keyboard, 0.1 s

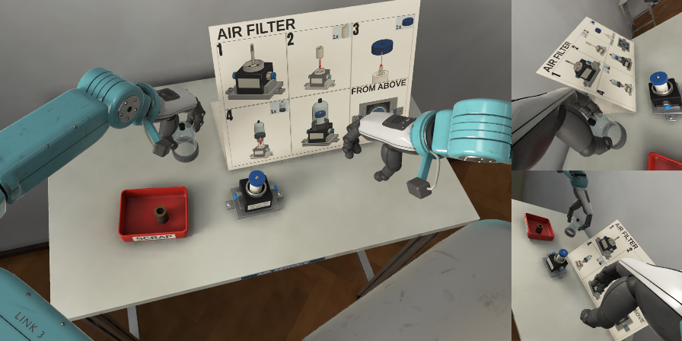R 213 601 371, 0 100 0, -61 0 79, 44, tips 15 17 124, 24 76 125, 6 76 125. L -106 662 460, 1 100 0, -56 1 -83, 39, tips 15 -20 124, 24 -74 125, 6 -74 125. Base. Camera 799, 4 86 50, 100 -5 0

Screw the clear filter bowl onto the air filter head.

L> d14 r12 s7 q4 x14
